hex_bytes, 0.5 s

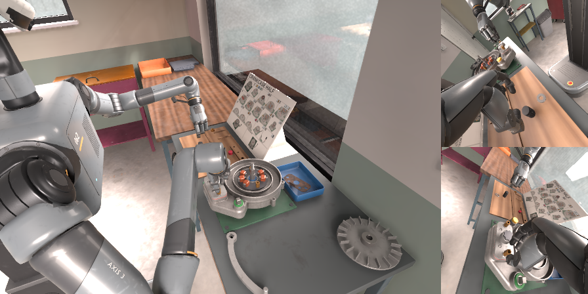R -52 560 577, 1 100 -1, 12 1 99, 21, tips 17 28 124, 25 65 124, 6 65 124, -13 41 66. L -150 599 964, -1 100 1, -36 -1 93, 21, tips 17 -20 108, 26 -72 109, 6 -44 75, -13 -40 67. Base. Camera 702, -5 58 82, 100 8 0

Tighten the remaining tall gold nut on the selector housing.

7FD80281880C7EB39FC96800800800800800800800800800800800800800800800800800800C6B800800800800800800800800800800800800800800800
